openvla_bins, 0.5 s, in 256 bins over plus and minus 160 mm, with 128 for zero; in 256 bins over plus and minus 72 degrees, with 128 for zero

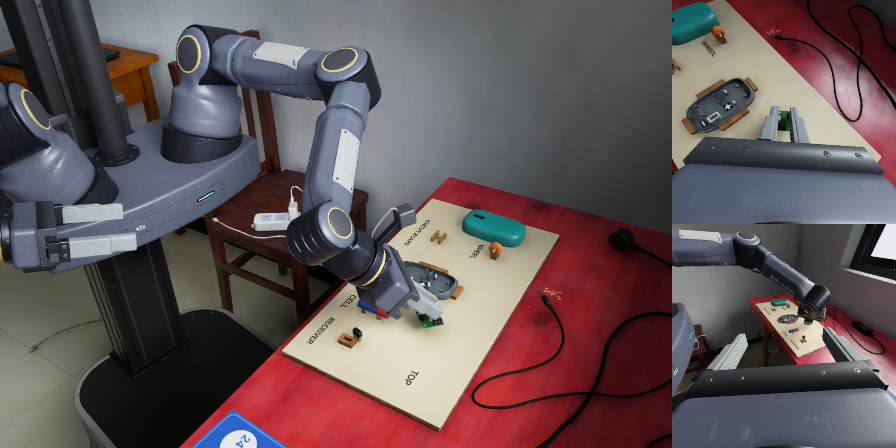R -276 2 764, 90 -9 43, 44 32 -84, 110. L 140 121 889, 72 48 50, 20 54 -82, 15. Camera 661, -5 -83 -56

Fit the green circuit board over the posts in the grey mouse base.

128 128 128 128 128 128 255 136 107 144 130 151 144 22
